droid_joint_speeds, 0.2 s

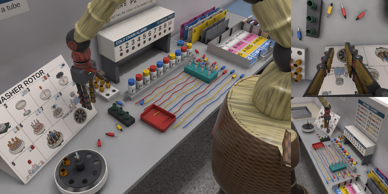R joints -4 40 29 71 0 40 10, 702 44 131, 0 0 -100, 12 99 0, 29. Torso joints 411. Base. Camera 175 729 871, 29 -70 -65, -93 -38 0

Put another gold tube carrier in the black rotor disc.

[0.36, 0.14, -0.06, -0.15, -0.01, 0.07, -0.03, 0.77, 0.000, 0.000, 0.000, 0.00]
